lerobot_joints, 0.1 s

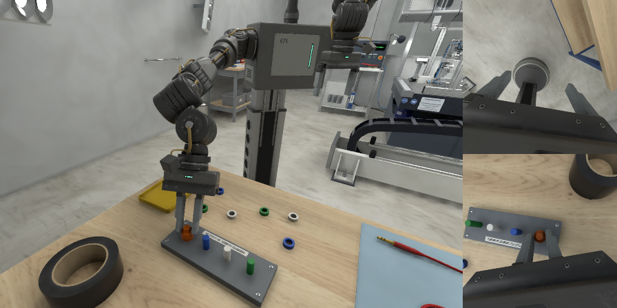R joints 66 37 -43 40 -58 -40 86, 734 -531 43, 44 -19 -88, -39 -92 0, 24. L joints 137 -9 -126 100 -39 39 -159, 456 -25 257, 0 0 -100, 0 -100 0, 110. Torso joints 751. Camera 1084 -534 390, -86 23 -45, 25 97 3
{"right_j1.pos": 65.8, "right_j2.pos": 37.3, "right_j3.pos": -43.0, "right_j4.pos": 39.7, "right_j5.pos": -58.5, "right_j6.pos": -40.2, "right_j7.pos": 86.1, "right_grip.pos": 21, "left_j1.pos": 137.1, "left_j2.pos": -8.6, "left_j3.pos": -125.9, "left_j4.pos": 99.7, "left_j5.pos": -38.9, "left_j6.pos": 39.3, "left_j7.pos": -158.6, "left_grip.pos": 100, "t1.pos": 751.1}

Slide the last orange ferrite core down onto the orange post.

{"right_j1.pos": 65.8, "right_j2.pos": 37.3, "right_j3.pos": -43.0, "right_j4.pos": 39.6, "right_j5.pos": -58.3, "right_j6.pos": -40.1, "right_j7.pos": 85.9, "right_grip.pos": 36, "left_j1.pos": 137.1, "left_j2.pos": -8.7, "left_j3.pos": -125.9, "left_j4.pos": 99.6, "left_j5.pos": -38.9, "left_j6.pos": 39.3, "left_j7.pos": -158.6, "left_grip.pos": 100, "t1.pos": 751.0}
